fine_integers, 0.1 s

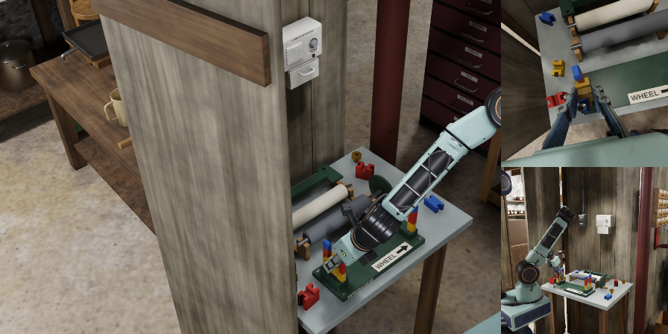R 443 253 854, 48 8 -87, 15 -99 -1, 29. Base. Camera -433 871 2114, 69 -32 -65, -48 -87 -8
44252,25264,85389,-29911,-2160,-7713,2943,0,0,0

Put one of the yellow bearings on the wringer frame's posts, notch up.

44251,25364,83489,-29895,-2160,-7700,25,10,-17,0
